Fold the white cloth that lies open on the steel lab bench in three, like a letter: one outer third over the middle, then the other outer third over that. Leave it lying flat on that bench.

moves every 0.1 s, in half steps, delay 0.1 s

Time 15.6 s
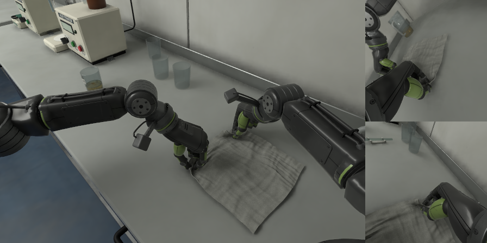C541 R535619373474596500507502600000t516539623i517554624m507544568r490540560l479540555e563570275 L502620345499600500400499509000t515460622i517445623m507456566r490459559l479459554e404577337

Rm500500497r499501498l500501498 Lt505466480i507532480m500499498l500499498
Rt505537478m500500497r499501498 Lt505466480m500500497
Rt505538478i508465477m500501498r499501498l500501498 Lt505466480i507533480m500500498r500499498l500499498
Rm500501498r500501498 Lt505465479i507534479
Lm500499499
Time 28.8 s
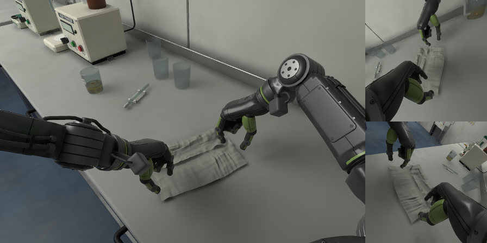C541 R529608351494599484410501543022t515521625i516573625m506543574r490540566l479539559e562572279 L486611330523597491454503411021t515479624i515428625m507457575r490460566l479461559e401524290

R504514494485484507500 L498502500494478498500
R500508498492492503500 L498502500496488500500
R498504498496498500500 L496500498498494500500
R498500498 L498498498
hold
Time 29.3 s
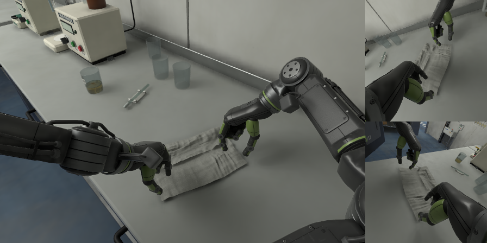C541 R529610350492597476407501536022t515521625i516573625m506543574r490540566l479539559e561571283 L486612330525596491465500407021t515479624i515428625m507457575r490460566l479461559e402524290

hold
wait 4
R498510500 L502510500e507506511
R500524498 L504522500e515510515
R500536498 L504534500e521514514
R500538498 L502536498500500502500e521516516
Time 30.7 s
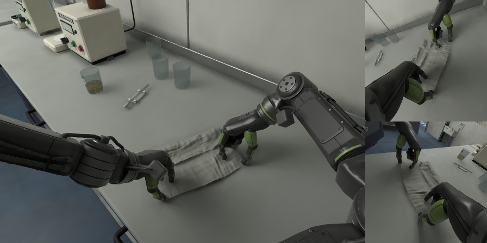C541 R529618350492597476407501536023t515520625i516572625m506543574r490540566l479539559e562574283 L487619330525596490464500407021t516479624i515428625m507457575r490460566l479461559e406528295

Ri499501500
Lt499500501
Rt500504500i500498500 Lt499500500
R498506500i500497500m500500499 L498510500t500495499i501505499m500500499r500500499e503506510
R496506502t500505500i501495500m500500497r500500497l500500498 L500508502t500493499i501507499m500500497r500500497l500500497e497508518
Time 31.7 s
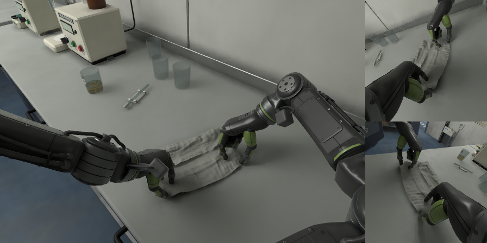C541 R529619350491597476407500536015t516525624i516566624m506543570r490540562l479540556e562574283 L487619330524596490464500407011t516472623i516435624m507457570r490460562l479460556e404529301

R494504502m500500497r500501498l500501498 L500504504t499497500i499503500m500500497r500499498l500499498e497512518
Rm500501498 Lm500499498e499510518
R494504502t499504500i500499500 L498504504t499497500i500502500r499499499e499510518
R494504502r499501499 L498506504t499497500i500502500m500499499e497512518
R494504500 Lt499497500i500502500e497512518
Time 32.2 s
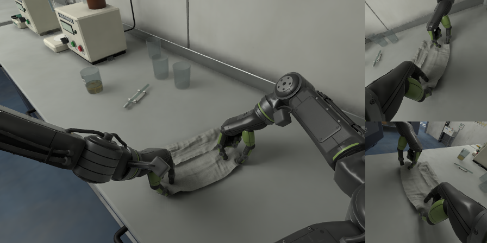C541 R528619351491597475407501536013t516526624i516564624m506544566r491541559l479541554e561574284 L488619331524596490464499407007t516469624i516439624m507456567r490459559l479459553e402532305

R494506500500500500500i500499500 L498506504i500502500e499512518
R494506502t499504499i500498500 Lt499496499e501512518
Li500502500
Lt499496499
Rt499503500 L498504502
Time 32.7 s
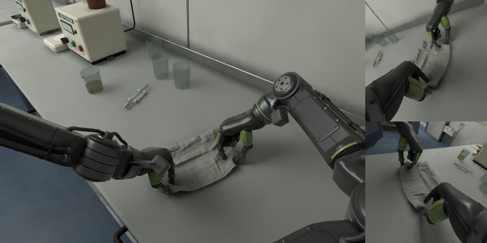C541 R527619351492597476407501536010t516528623i516562624m506544566r490541559l479541553e561573284 L488619332524596490464499407003t516467623i516441624m507456566r490459559l479459553e400533309

L498504500i500501500
Lt500499500
Ri500499500 Lt500499500i500501500
Rt499507499i500495499 Lt500495499i500504499m500500501
Rt501520494i503482494m500500501r500500501 Lt502482494i503517493
Rt503534485i506470485m500500499r500501500 Lt504469485i506529484
Rt503535481i506468481r500501499l500500499 Lt504466480i507532479m500500498r500499498l500500499
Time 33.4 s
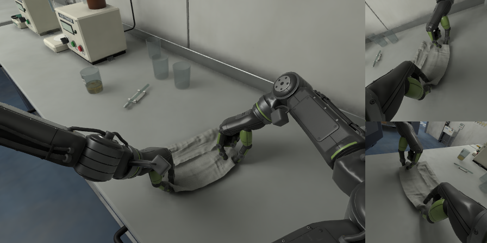C541 R527619351491597475407501536000t517539622i517553622m507544567r490541559l479541553e561574284 L488619332524596490464499407000t516461622i517446623m507456567r490459559l479459553e401533309

R498500500m500500497r500501498l500501498 Li507533479l500500498
R498494500498506500500r500501498 L496494500500494500500t504466480m500500497r500499498e500504504
R498486502498512500500t503532482i506470482m500501498r500501498 L496484502498488500500i507534478m500499498r500499498l500499499e495506508
R499468508496524500500t503530484i506471483r500501498l500500499 L491468509494478500500t504468482i507533480l500499499e485510519
R499458512494532498500t502524489i504477488m500501498r500501498l500500499 L483458515490470501500t503474488i505527486m500499498r500499498l500499499e480514528
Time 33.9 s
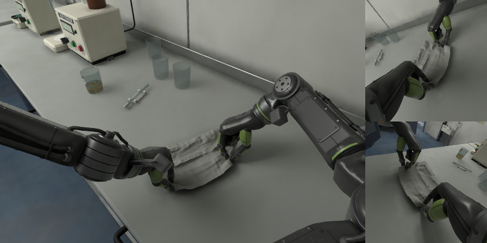C541 R527617352489596475409501542000t517540621i517554622m507545564r490543557l478542552e562573283 L488617333525596490470498405000t516459622i517445624m507455564r490457557l478458552e399535311

R499464512494526498500t501518493i503483493m500501498r500501498l500501498 L481466516492474501500t502482493i504520492m500499497r500499498l500499498e484514523
R499480510496516500500t500514495i502486495 L485482513496482500500t501485495i503516494m500500498l500500499e491512517
R500492506498508500500t501514495 L490494507t501484494i503517493
R500496502t501515495m500499501l500499501 Lt501483494i503517493m500501501
Ri503486494r500500501 L498498498t501483493r500500501l501500501
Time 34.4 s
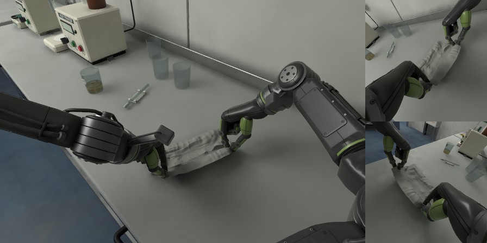C541 R527611354485595473418503557000t516539623i517553623m507546561r490544555l478543550e561571282 L485612336526596490486493401000t516460623i517446624m507455561r490456555l477458550e396537315

Rt501518493i503483493 Lt502478491i504522490
Rt502522490i504479490 Lt503474488i505526487
Rt500519492i501481492 Lt502477490i504523489
Rt500517493i500484493l501500500 Lt501482493i503518492
hold
Rt500518493
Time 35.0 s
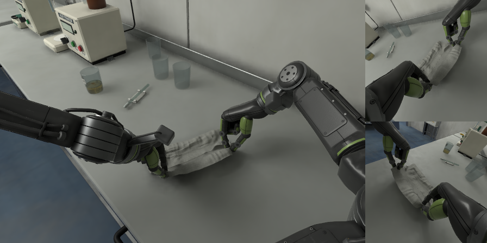C541 R527611354485595473418503557000t517538623i519553624m507545562r490544556l478542551e561571282 L485612336526596490486493401000t516460624i516446625m507455562r490457556l478458551e396537315

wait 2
R500494500498506500500i501484493 L496494498498496500500
R500488502498512500500 L494488498498492500500e501506508
R500480506496522498500 L492478503496484500500e499512514
R499472510494530498500 L490474507494478500500e499516516
R495472514492534499500 L487472511494476500500e499516518
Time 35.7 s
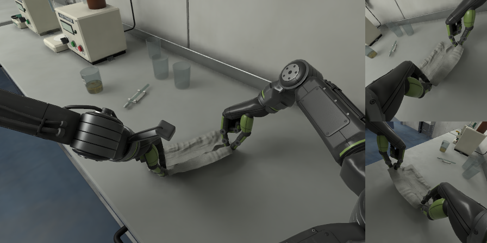C541 R528609355483595473423504564000t517540623i523553625m507545562r490544556l478542551e561571281 L484610336526596490493491401000t516460624i516446625m507455562r490457556l478458551e395538316

R495474518492536499500 L485474513494476500500e500518520
R494480523492536499500i497483492 L483480519494474500500e502520520
R492488525492536499500t504519492i498479490 L484488521492474501500t502479491i504521490e502524522
R490496525492536499500t505522489i500475486 L484494523492474501500t503475489i505525488e504528524
R490502525492536501500t508527486i505471483 L482500525494476500500t503471486i505528485e506530524
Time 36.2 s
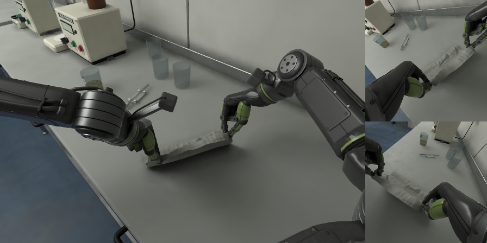C541 R526604361473592472450511586000t510542622i517553625m507545562r490544556l478542551e560566281 L481604342529595489518484403000t515460624i516446625m507455562r490457556l478458551e394544323

R490510525492536499500t509531483i507467480 L484510523494476502500t504468483i507532482e508532523
R490516521494536498500t510533481i508465477 L486516521494474500500t505464479i508535477e510536525
R493518517494534498500t510535479i507464475e500500498 L487520517494474500500t506460476i509538474e512536523
R495522514492536499500 L489524513494476500500e513530517
R495526510492536499500t512535479i507467476 L491526511494476500500i509539474e515530515
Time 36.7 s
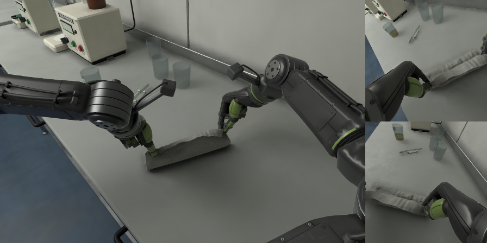C541 R523608367464590476481518596000t508544621i518549623m507545562r490544556l478542551e558564281 L478608348531595491540478411000t515460624i516446625m507455562r490457556l478458551e396553329

R494526506494534498500 L490528507494476500500e515534517
R496524504496526498500i507467476 L492526505494482500500e515528513
R498520502496516500500i507471478 L496522502496488500500e513516507
R494516498498508500500t510519489i502489493 L500516502t505463478i508537476
R490510497i502490493 L504508502t504470485i506531483r500500499l500500499
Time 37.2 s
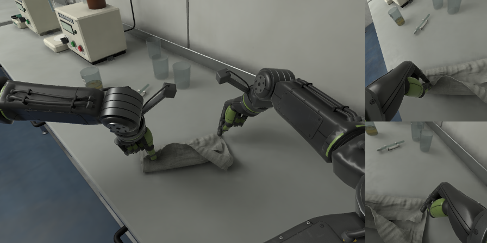C541 R522614369459589480503523597000t509558615i521530613m507546562r490544556l478542551e558563281 L477614350531594491554474420000t515459624i516446625m507455562r490457556l478458551e398558331

Rt506484510i496520512m500497512r500496510l501497509 L504502500t503477490i505524489m500499499r500499498
R496498496t505484509 Lt502481492i503520491r500500499
hold
Rt506495503i498509504 Lm500500501l500500501
Rt507501500i500502501m500500497r500500497l500500497 Li501520491
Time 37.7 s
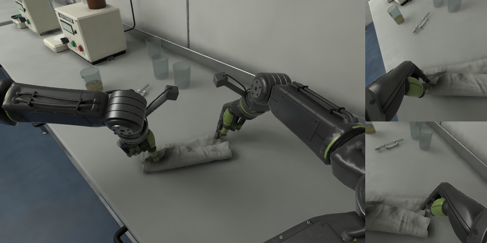C541 R521616369459589480504523597000t509551620i519539621m507543573r490540565l479539559e558562281 L478616350532594491554474420000t517460624i519446625m507454561r490457555l478458550e399559332

Rt506494502i499508503m500500497r500500497l501500497 Lr500500501
Rt506495502i499508504m500500497r500500497
Ri500509504m500500497r500501498l500501498
Rt505495502i500508504m500500497
Rr500501498
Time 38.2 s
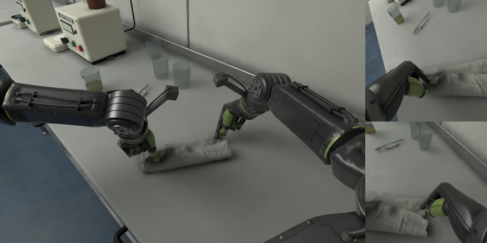C541 R521616369459589480504523597000t508550620i519540621m507544570r490540562l479539556e558562281 L478616350532594491554474420000t516461624i518447625m507454562r490457556l477458551e399559332

Ri501507503 Ll501500500
R498494498t504494502i501508503m500499500r500501500
R498488498t504485503i501515504m500500502r500500502l500500502
R500480496t503477503i500524504r499501503
R500470494498504498500t503475503i500527504m500500506r499501503
R501466492496508498500t502483501i499522501r500500502l500500502
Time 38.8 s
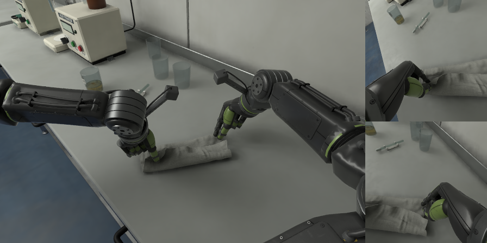C541 R521613368459589480504524597001t511534623i520557627m507544570r490541563l478540557e558562280 L478616350532594491554474420000t516461624i518447625m507454562r490457556l478458551e399559332

R503466490492512497500t502492500i499510499r500500502
R507470483490514495500i498503499
R508472479490514495500i498500499r500499501l501500501
R510482475490514495500t501499501i498500500r500499501
R510496473490514495500t501500501i498500500
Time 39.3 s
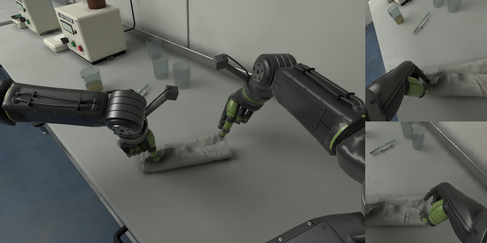C541 R524606364460589478518532593020t513522624i517571626m507544574r490541565l479540559e556556277 L478616350532594491554474420000t516461624i518447625m507454562r490457556l478458551e399559332

R510512475488514495500
R507522483488516495500i499500499
R503526490490516495500t501500500i499500499
R500522494490514495500
R500516496492512497500
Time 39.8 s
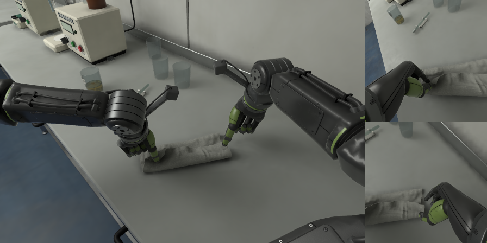C541 R526611360460588474532540586020t515522624i516571625m507544574r490540566l479540559e555554277 L478616350532594491554474420000t516461624i518447625m507454562r490457556l478458551e399559332

R498508498494508496500
R498504498496504498500
hold
hold
hold
R496496494
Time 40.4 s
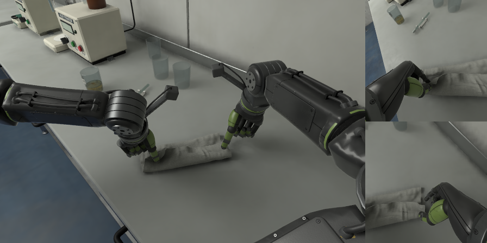C541 R526613360460587472536543583020t515522624i515571625m507544574r490540566l479540559e554553278 L478616350532594491554474420000t516461624i518447625m507454562r490457556l478458551e399559332

R495496490
R493498487t500505499i500496499m500500499
R493498485t500504500i499496500m499500500
R493496485t500504500
R493496487t500503501i500498501
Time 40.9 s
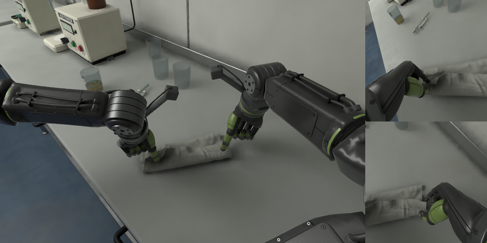C541 R525613357460587473536543583015t515526624i515568625m506543574r490540566l479540559e555554276 L478616350532594491554474420000t516461624i518447625m507454562r490457556l478458551e399559332

Rt500503500i500496500
R496498494t500501500i500497500
Rt501505499i501494499m500500499
Rt500504500i500495500m501500500
hold
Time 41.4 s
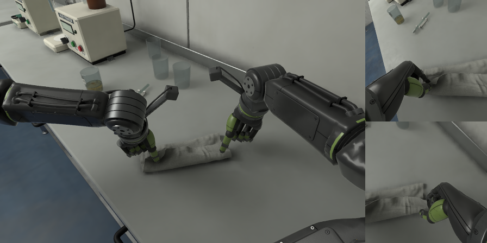C541 R524613356460587473536543583007t515531624i516563625m506543574r490540566l479540559e555554275 L478616350532594491554474420000t516461624i518447625m507454562r490457556l478458551e399559332

Rt500502500m500500501
Rt500505499i501495499m499500500
Rt500499500i500499500
Rt500505499i501494498m500500499r500500499
Rt500502501i500499501m501500500r500500501
Rt500503499i500497499r500500499
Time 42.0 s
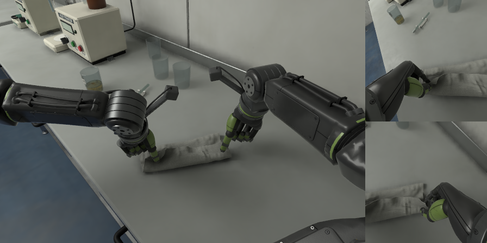C541 R524613356460587472536543583001t515535624i516557624m506543574r490540566l479540559e555554275 L478616350532594491554474420000t516461624i518447625m507454562r490457556l478458551e399559332

Rt500508497i501492497m500500497r500500498l500500498
Rt500502499i500498499m499500500r500499500l500499500
Rt500505499i500496499m500500499r500500499l500500499
Rt500499502i500501502m500500502r500500502l500500501
Rt500500502l500500501
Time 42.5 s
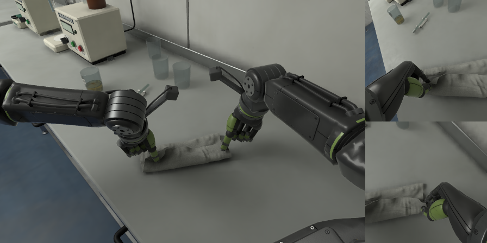C541 R524613356460587472536543583000t515539623i516554624m506543573r490540565l479539559e555554275 L478616350532594491554474420000t516461624i518447625m507454562r490457556l478458551e399559332

Rt500501501i500499501
Rt499504500i500496500
Rt500505500
Rt500506500i501495499
Rt500507499i501494498
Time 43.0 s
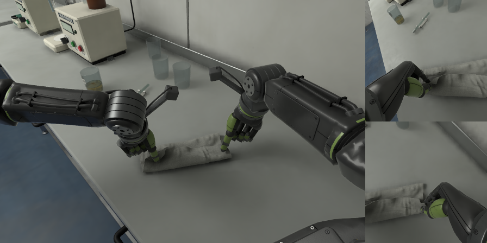C541 R524613356460587472536543583000t515539625i516554626m506543574r490540566l478539560e555554275 L478616350532594491554474420000t516461624i518447625m507454562r490457556l478458551e399559332

Rt500507499i501493498
Rt500507498r500500499
Rt501513495i502486495m500500497r500500497l500500498
Rt502520492i504479492l501500497
Rt502521491m500500497r500500497
Rm500500497r500500497l501501497
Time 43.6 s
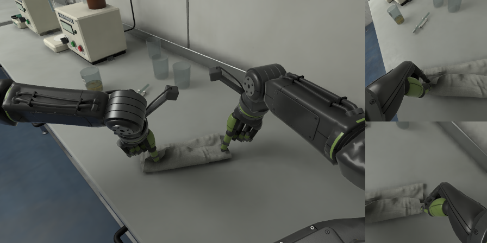C541 R524613356460587472536543583000t515541625i516553626m506543571r490540564l479539557e555554275 L478616350532594491554474420000t516461624i518447625m507454562r490457556l478458551e399559332

Ri504480492m500500497r500500497
Rm500500497r500500497l501501498
Rm500500497r500500497l500500498
Rm500500497l500500498
Rm500500497r500501497l500500498
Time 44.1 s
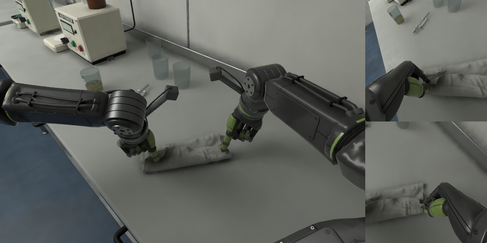C541 R524613356460587472536543583000t514540625i516552626m506543567r490540560l479540554e555554275 L478616350532594491554474420000t516461624i518447625m507454562r490457556l478458551e399559332

Rm500500497l500501498
Rt503522492
Rm500501498r500501499
Rl500501499
Rm500501499r499501499
Rr499501499
Rr499501499
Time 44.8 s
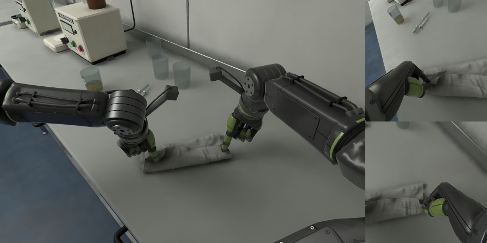C541 R524613356460587472536543583000t512540625i517551626m506545563r490543556l478542551e555554275 L478616350532594491554474420000t516461624i518447625m507454562r490457556l478458551e399559332

Rr500501499
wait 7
R498492500 L498496498
R496488504t505524491i504480491 L498492498t501483494i501517493
R493482513i504479491 L496484498t501485495i501514494
R491478519t505525490 L494480500t501486495i501513495
R492482527 L490482503t501487496i502512496
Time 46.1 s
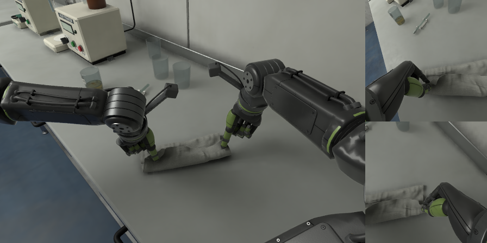C541 R523610359460587472536543583000t512540625i517551625m506545563r490543556l478542551e553552277 L477613350532594491554474420000t515461624i517446625m507454562r490457556l478458551e399558331

R490492529i504479490 L486486503t501488496i502511496
R490504529 L486498503
R490512527 L486508501t501488496
R493516519 L490514501t501489496i501510496
R495518512 L494514500
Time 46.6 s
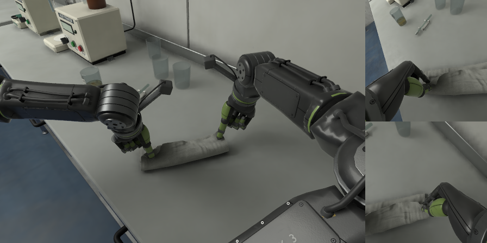C541 R521612366460587472536543583000t513541625i517552626m506545563r490543556l478542551e550551285 L474614351532594491554474420000t515461625i517447626m507454562r490457556l478458551e396558332

R496514506i504478490 L498510498
R496508502
L498500496t501489497
L498500498
hold
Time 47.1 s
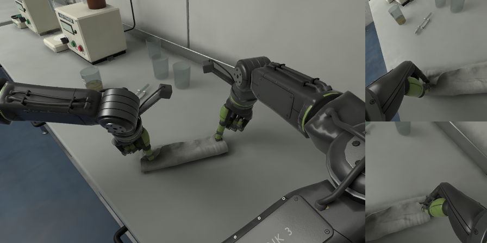C541 R521614367460587472536543583000t512541625i517552626m506545563r490543556l478542551e550551286 L474616351532594491554474420000t515461625i516446626m507454562r490457556l478458551e396559333

Li502510497
Rt505524491 Lt501490497i502510497
Rt504516494i502486494m500500502r500499502l500499501 Lt501495498i501505498m500501503r500501502l501501502
R500498500t503501498i500501499m500498507r500498506l501499503 Lt500503499i499496499m499501506r500501503l500501503
R500496502t503490499i499511500m500499507r500497507l501497506 Lt500509500i498490500m499502509r500503508l501502507
R500496504t503488499i498513500m500500506r500499508l501498507 Lt500510500i498489500m500501506r500502507l500501504
R500494504t503488500i499514500m500500502 Lm500500503l500501503
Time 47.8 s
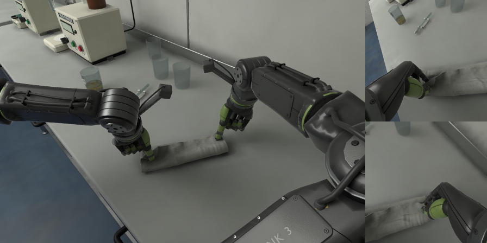C541 R522614368460587473536543583002t515534624i516559625m506544570r490540563l479539556e549551287 L474616352532594491554474420005t515467624i515439625m506456571r490459563l479460556e396559333

R500496502t500494500i499506500m500500502 Li500497500m500500502l500500502
Rt500499500i500501500m500500502l500500501 Lt500501500m500500502r500500502
Rm500500502l500500501 Lm500500502
Rm500500502 Lm500500502l500501501
Rm500500502
hold
Ll501500501
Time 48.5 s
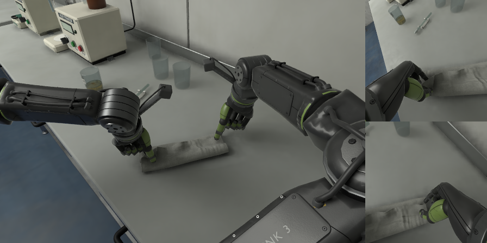C541 R522614369460587472536543583010t515529624i515565625m507543574r490540566l479539560e549551287 L474616352532594491554474420010t515471624i515436625m506456574r490460566l478461559e396559333

L498494496506500504500
L498488496519500513500
L498486498527500518500e533490485
L494486500527500518500e531496490
L489490507523500516500
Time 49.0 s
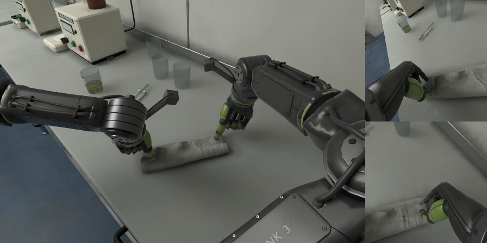C541 R522614368460587473536543583010t515529624i515565625m507543574r490540566l479539560e549551287 L474614352521597507556493417010t515471624i515436625m506456574r490460566l479461560e401557330

L483494513517500511500
L479498516508500505500
L477500518
L479504518
L483510513e489514511
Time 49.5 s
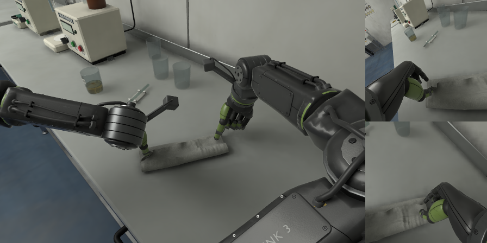C541 R522614369460587472536543583010t515529624i515565625m507543574r490540566l479539560e549551287 L469614357516598514556503417010t515471624i515436625m506456574r490460566l479461560e399556330

L489512509502500500500e493522513
L492512505e497524512
R498496498 L494510502e501518510
L496506500
hold
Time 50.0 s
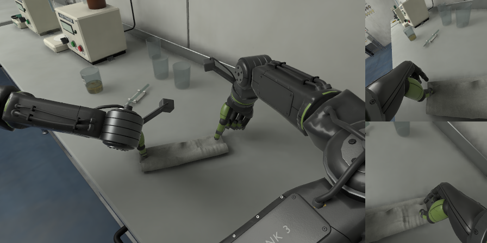C541 R522614369460587473536543583010t515529624i515565625m507543574r490540566l479539560e549551287 L467617359516598515556504417010t515471624i515436625m506456574r490460566l479461560e397561333

hold
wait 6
R500488502 L498486496
R503474508 L496472496
R509452515 L490448497
R512436523t500494500i500507500 L484428497t500506500i500494500
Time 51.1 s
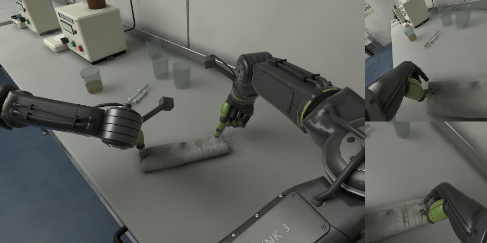C541 R523610370460587472536543583010t515529624i515565625m507543574r490540566l479539560e548550288 L467614359516598515556504417010t515471624i515436625m506456574r490460566l479461560e396558332

R512426527t500488500i500512500 L476420498t500512500i500487500
R514426525 L468424498e474454476
R512436521e486500523 L466436499e471446468
R509446517e488502523 L468448496t500503500e473452468
R507462511e491502517 L476464496e482466477
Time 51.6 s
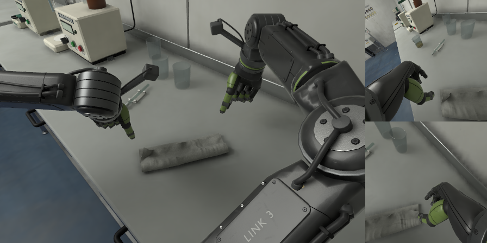C541 R526593377460587473536543583027t515518624i515576625m507544574r490540566l479539560e543548294 L460595359516598515556503417027t515482624i515423625m506456574r490460566l479461560e389547326

R503476508e495504512 L484478497e491478483
R500488502 L492490499e497488490
hold
R498496498
hold
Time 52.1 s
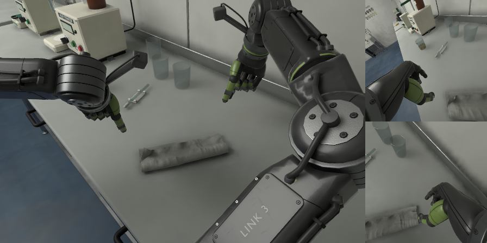C541 R527589378460587472536543583028t515517624i515576625m507544574r490540566l479539560e542549296 L457591359516598515556503417029t515483625i515423625m506456574r490460566l479461560e387543323

Rt500506500i500494500 Lt500493500i499506500
R496502494502502498500t500512500i500488500 L504502496500498500500t500487500i499512500
R493508487506502498500t500512500i500488500 L511506493t500487500i500512500
R488518475512500495500t500511500i501488500 L525516488500496500500t500488500i501513500
R484530469515500493500t500508500i500494500 L537524485498494500500t500495499i501507499
R481536467515500493500t500502500i500495500 L539530483498494500500t502482494i503519494m500500498r500500498l500500498
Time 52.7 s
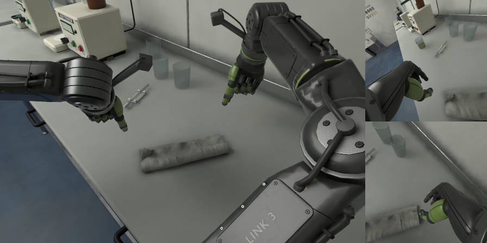C541 R526592375462590478537537585008t515530624i516563626m507544574r490540566l479539560e547549288 L461594357516598515558503418007t515469625i515437626m506456574r490460566l479461560e393545323

R484538469515500493500t500502500 L537534485500494500500t501495498i501506498m499500500r499500500l500500499
R484540471515500493500t500502499i501495499 L533538487500494498500t501485495i502515495m500500498r500500498l500500498
R484542475515500493500t501508498i502490497m500500498r500500498l500500498 L529540490498494498500t499508503i499492503m500500501r500500501l500500501
R486544479517500493500t500502499i500498499m499500500r500500501l501500500 L521544492498494498500t500499500i500500501m500500499r500500499l500501500
R489546483517500493500t500505499i500496499m500500499r500500499l500500499 L512548497500494498500t499506502i499495502m500500501r500500501l500500501
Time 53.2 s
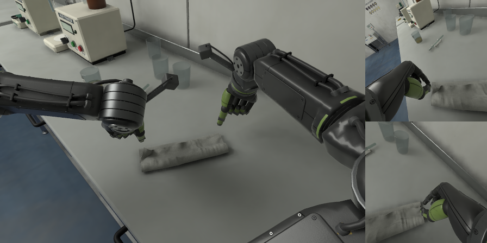C541 R522604369468594491540521589000t516537623i517554624m507544573r490540565l479539559e554553277 L471604354515598514562502422000t515461623i517446624m506456573r490460565l479461559e404550324

R491548487515500493500t499497502i499506502m500500501r500500501l500500501 L500550504500494498500i499496501m500500501r500500501l500500501e512540523
R493546492515500493500m500500501 L491548509498494500500e502542526
R496540496515500493500i499505501 L485540509498494500500t500502501e496540524
R498530498516500495500t500499500 L485528507500496498500e494536523
R498520498512500495500 L490518505500496498500e497528516
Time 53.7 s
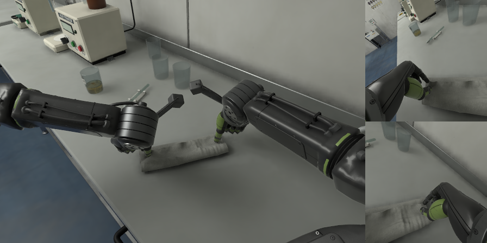C541 R521615367474597504540507591001t515535625i516558625m506544574r490540566l478539559e557557274 L471616355515598514566501425002t515465624i516441625m506456574r490460566l479461560e404558329

R498510500508500497500 L494510502
R500504500504500498500 L498504498
Ri500502501
Ri500503501
Ri499503501 L498500500
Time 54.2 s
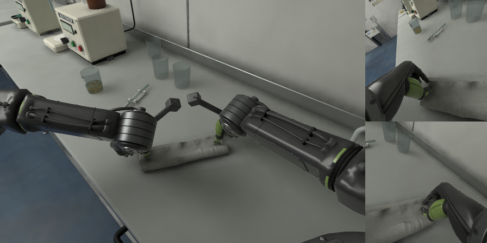C541 R521618368477597511540499592001t515534624i516558625m506544574r490540566l478539559e558558273 L470619356515598514568500426002t515466624i516441626m506456574r490460566l479461560e404562332

Ri499504501
hold
Rt499500500i499504501 Li500499501
Ri499505501
R500502498 L498498500
R500492498 L498488500
R500478500 L496474500
R506450502 L490450499
R510426503t500494500i499505500 L484428495t500505500i499495499
R518418505t501482500i500515499 L475418494t500517500i499483499e478454480
